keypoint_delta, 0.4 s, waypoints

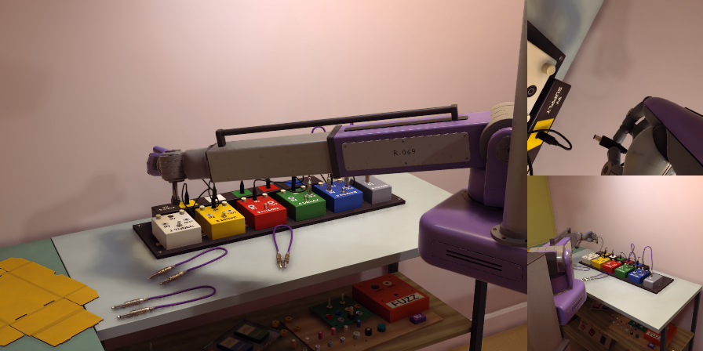R -255 617 1775, 36 35 87, -92 -1 39, 0, tips 17 37 105, 20 55 103, 7 33 70, -8 28 65, -17 31 57. Base. Camera 797, -1 34 94, 100 2 0

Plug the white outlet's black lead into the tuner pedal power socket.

R488576469507478503508475505t503517488i504485489m500500500r500500499l501500501 B500500500
